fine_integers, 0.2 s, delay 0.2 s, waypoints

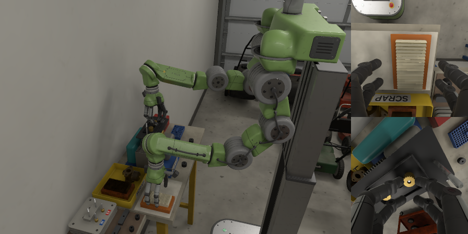R 538 -12 1079, -13 9 -99, -58 -82 0, 17, tips 18 -16 147, 18 17 147, -18 14 146, -18 -14 146. L 439 287 924, 0 0 -100, 1 100 0, 95, tips 19 56 147, 18 -55 147, -18 -55 147, -18 55 147. Base. Camera 156 1040 1771, 23 -83 -51, -96 -27 0
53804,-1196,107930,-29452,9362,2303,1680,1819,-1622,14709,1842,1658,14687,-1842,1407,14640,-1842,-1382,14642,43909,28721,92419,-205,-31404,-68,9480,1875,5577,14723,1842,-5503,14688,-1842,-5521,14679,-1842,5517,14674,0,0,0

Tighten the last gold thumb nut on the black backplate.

53944,-950,107530,-28105,12526,2225,9,1818,-249,14171,1842,-177,13939,-1842,-291,13906,-1842,332,13934,43868,28657,92451,-258,-31409,-8,9482,1871,5594,14720,1842,-5538,14684,-1842,-5555,14675,-1842,5549,14671,-24,31,2
